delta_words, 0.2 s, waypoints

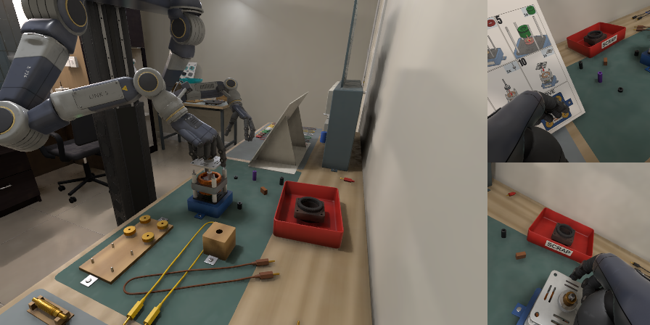R -93 255 622, 9 97 21, 92 0 -39, 49, tips 15 5 124, 15 92 126, 6 45 63, -10 42 56, -22 42 51. L -25 300 1014, -24 91 -35, -82 0 57, 95, tips 15 8 124, 21 -101 126, 4 -102 125, -13 -102 121, -28 -100 105. Base. Camera 1202, 1 39 92, 100 -2 0

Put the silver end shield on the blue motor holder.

R down 14 tipaway 0 close 15t503522499i501478500m500500500r500500500l500500500 L right 0 close 1t500500500m500500500r500500500l500499500 B500500500
